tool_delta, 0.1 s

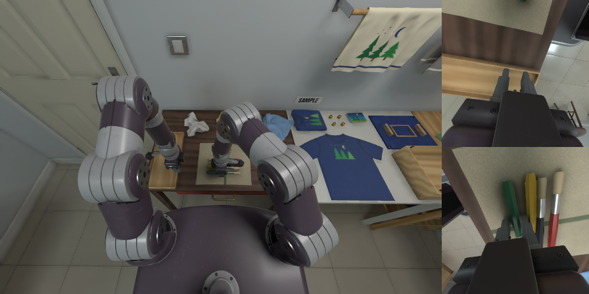R 3 818 371, 0 100 0, 2 0 100, 26. L -203 742 363, 0 100 1, -1 1 -100, 27. Base. Head 0 57. Camera 1618, 0 84 54, 100 0 0

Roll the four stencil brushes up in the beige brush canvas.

R500500500500500500500 B500500500
